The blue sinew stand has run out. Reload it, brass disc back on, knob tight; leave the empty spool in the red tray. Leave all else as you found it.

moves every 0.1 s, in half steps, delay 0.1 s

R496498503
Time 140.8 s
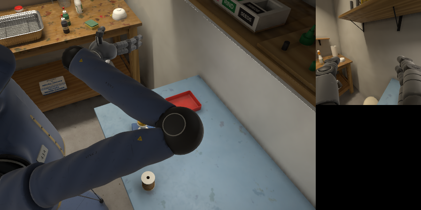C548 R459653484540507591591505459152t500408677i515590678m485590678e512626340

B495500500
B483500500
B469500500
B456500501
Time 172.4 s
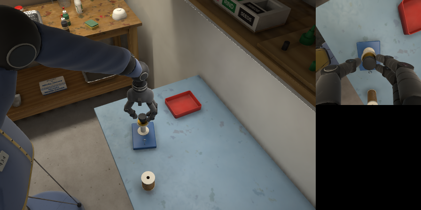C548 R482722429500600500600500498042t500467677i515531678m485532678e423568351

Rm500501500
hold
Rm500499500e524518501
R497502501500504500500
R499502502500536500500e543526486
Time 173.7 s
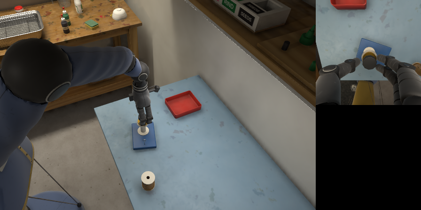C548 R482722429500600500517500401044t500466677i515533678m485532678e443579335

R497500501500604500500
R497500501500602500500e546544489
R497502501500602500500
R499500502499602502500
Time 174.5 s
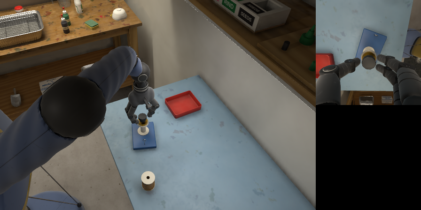C548 R483722429500600500402500480044t500466677i515533678m485532678e457594327

R497500501500602500500
R496502500499602502500e532544498
R496502500499604502500
R497500501500600500500e520530501
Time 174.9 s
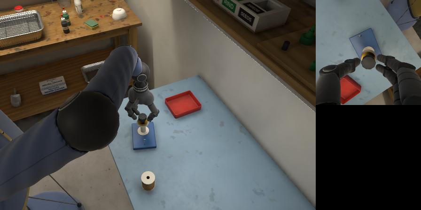C548 R483722429500600500415500553044t500466677i515533678m485532678e463601324

R497500501500590500500
R495498502500586500500e518528504
R496500500499588502500
R496500503499592502500e526540502
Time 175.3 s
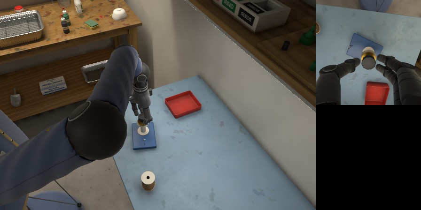C548 R482722429500600500468500595044t500466677i515533678m485532678e466605323

R497502501500596500500
R496500500500598500500e521536502
R496502500500598500500
R496500503500596500500
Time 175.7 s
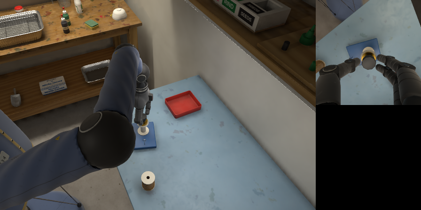C548 R482722429500600500539500592044t500466677i515533678m485532678e470611321

R495502502499596502500e521540506
R496500503499576502500
R496500504500538500500
R496500503
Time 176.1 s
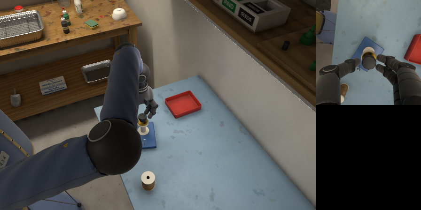C548 R482722429499600500584500554044t500466677i515533678m485532678e473616321

hold
hold
Rt500505500i500494500m500494500
hold
R497500501t500505500i500494500m500494500
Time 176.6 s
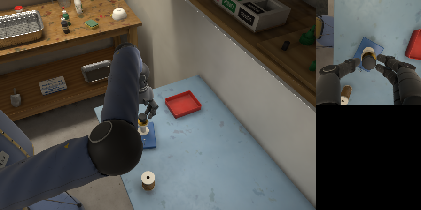C548 R482722429500600500585500553039t500468677i515530678m485530678e473616321

Rt500505500i500494500m500494500
Rt500505500i500494500m500494500
Rt500501499i500499499m500498499
Rt500510497i500492497m500492497
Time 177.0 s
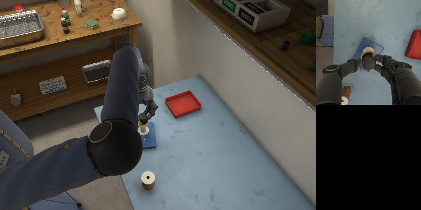C548 R482722429500600500585500553032t500471677i515526679m485526679e472616321

Rt500520492i500485494m500484494
Rt500527489i500480493m500479492
hold
R497498501500478500500i500480493m500479493
R497498501500440500500e494490508
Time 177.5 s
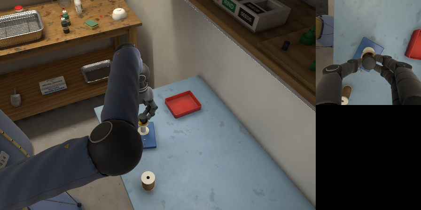C548 R482723429500600500581500558028t500474676i515524678m485525678e472615321

R497498501498412499500
R497496501499402497500
R499496502500402500500e488480510
R499498502500402500500
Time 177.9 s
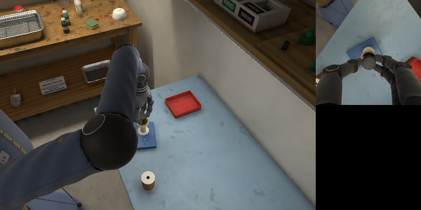C548 R482722429500600500527500596028t500474676i515524678m485525678e469609322

R499498502500400500500e486478515
R499496502500402500500
R498496504501402498500
R498498504501402498500e483478516
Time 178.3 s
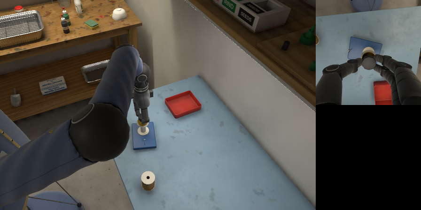C548 R483722429500600500455500589028t500474676i515524678m485525678e465603323

R498496504499400497500
R498496504499398497500
R498496504500398500500e481478520
R498496504500398500500
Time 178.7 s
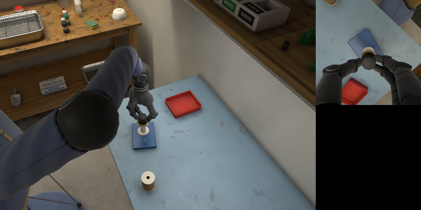C548 R483722429500600500406500534028t500474676i515524678m485524678e459596326

R496496504501400498500e477476524
R496496504501398498500
R496496504501396498500
R496496504501398498500e475478528
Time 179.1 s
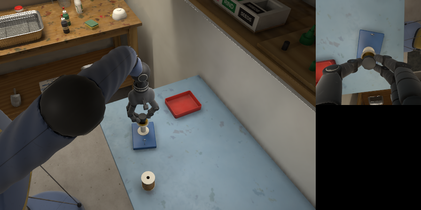C548 R483722429500600500408500460028t500474676i515524678m485524678e453589329

R496496504501398498500
R496496504501396498500
R496496504501394498500e473478531
R494496504501394498500
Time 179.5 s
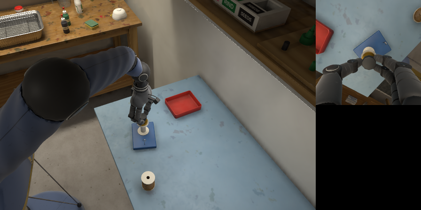C548 R483722429500600500462500407028t500474676i515524678m485525678e445581334

R494496504501392498500
R494496504501392498500e470484534
R494496504501394498500
R495496502501394498500
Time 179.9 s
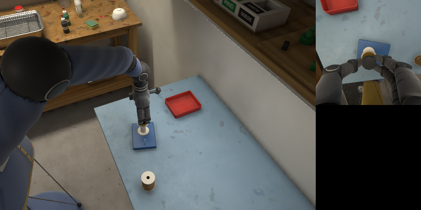C548 R482722429500600500540499408028t500474676i515524678m485525678e436575340

R495496502500392500500e472488538
R495498502500394500500
R495496502502392501500
R495496502502392501500e473494540
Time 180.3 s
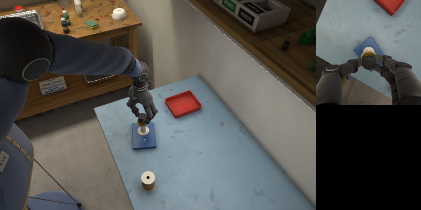C548 R482722429500600500593500465028t500474676i515524678m485525678e427570347

R496496503500424500500
R496496503500468500500
hold
R496498503502500501500
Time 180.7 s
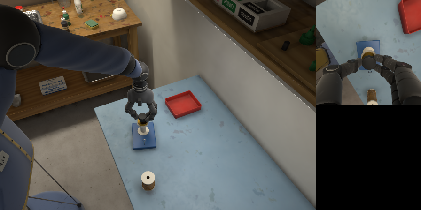C548 R482722429500600500600500498028t500474676i515524678m485525678e422568351

hold
Rt500522491i500482494m500481493
Rt500510497i500492498m500491498
R496496504t500499500i500501500m500501500e529518496
Rt500498500i500502500m500502500e531520496
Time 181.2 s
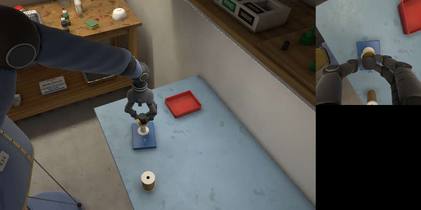C548 R482722429500600500600500499029t500473676i515525678m485525679e423568350

Rt500497500i500502500m500502500
Rt500496500i500503500m500503500
Rt500495500i500505500m500506499
hold
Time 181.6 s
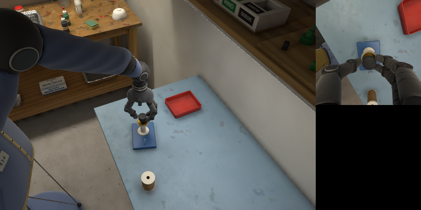C548 R482722429500600500600500498037t500469676i515528678m485530679e424569349

Rm500503499
hold
Ri500501500m500499500
Re522516505
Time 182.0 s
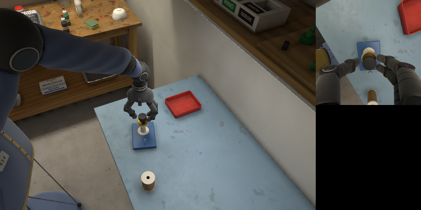C548 R482722429500600500600500498044t500466676i515532678m485533678e424569349

R497502501500502500500e530520497
R497502501500532500500e557534475
R499502502500574500500e606564437
R500500500500598500500e624582428
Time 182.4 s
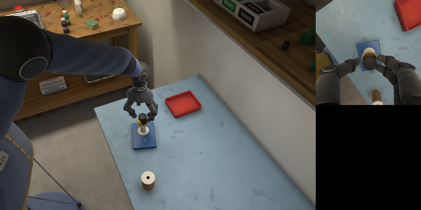C548 R482722430500600501596500473044t500466676i515532678m485532678e435574341

R501502498499604502500
R497500501499604502500
R496498504498604499500
R496498504498604499500
